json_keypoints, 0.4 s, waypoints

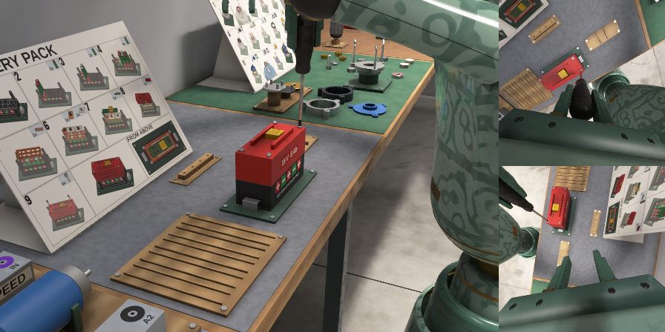R 533 -211 287, 0 42 -91, 100 0 0, 42. L 405 -40 259, -1 -1 -100, -92 -40 1, 34. Base. Camera 426 915 467, 7 -90 -42, -100 -7 0
{"right": {"points": [533.1, -261.2, 396.2, 501.9, -210.5, 287.6, 563.5, -210.5, 287.3]}, "left": {"points": [405.6, -38.5, 379.4, 380.5, -50.8, 259.6, 429.4, -29.3, 259.1]}, "base": [0.0, 0.0, 0.000]}

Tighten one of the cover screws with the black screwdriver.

{"right": {"points": [533.3, -261.1, 397.1, 501.9, -211.7, 288.0, 563.5, -211.0, 287.9]}, "left": {"points": [409.2, -39.6, 376.4, 386.3, -31.0, 256.9, 425.5, -49.8, 256.0]}, "base": [-0.1, 0.1, 0.000]}
